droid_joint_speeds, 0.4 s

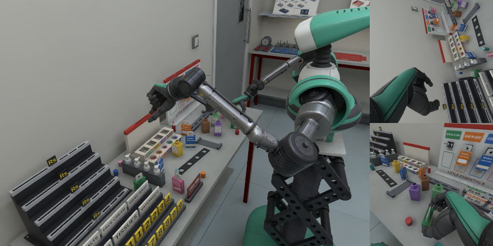R joints 98 93 -130 125 -108 16 -139, 372 -243 893, -5 51 -86, 100 7 -2, 51, tips 15 13 125, 21 78 125, 4 79 125, -12 81 122, -27 79 109. L joints 65 78 -29 90 99 -71 -74, 537 452 1249, 64 27 -72, -38 92 1, 24, tips 15 -20 124, 15 -74 126, 6 -43 74, -10 -40 66, -22 -39 59. Torso joints 314. Base. Camera 162 1148 1675, 30 -81 -51, -94 -33 -3

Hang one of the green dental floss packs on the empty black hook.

[-0.03, -0.07, -0.04, -0.03, -0.21, -0.07, 0.22, 0.64, 0.000, 0.005, -0.002, -0.002, -0.002, 0.000, 0.002, 0.007, 0.001, 0.000, -0.006, 0.000, 0.000, -0.012, 0.000, 0.01, -0.01, 0.00, -0.01, -0.01, 0.00, 0.00, 0.75, 0.000, 0.000, 0.000, 0.000, 0.000, 0.000, 0.000, 0.000, 0.000, 0.000, 0.000, 0.000, 0.000, 0.000, 0.000, 0.000, 0.000, 0.000, 0.000]
